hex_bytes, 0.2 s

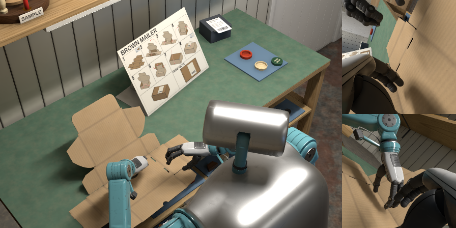R 13 1339 1133, -56 83 2, -83 -56 2, 52, tips 15 13 124, 21 80 126, 4 80 126. L -145 1387 1132, -27 90 35, -68 8 -73, 56, tips 15 -11 124, 21 -82 126, 4 -83 125. Base. Camera 2197, 0 69 72, 100 1 0

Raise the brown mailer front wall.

9FF75087B7B974592575E8008008008008008008008008007F28757F57639FD79869C800800800800800800800800800800800800
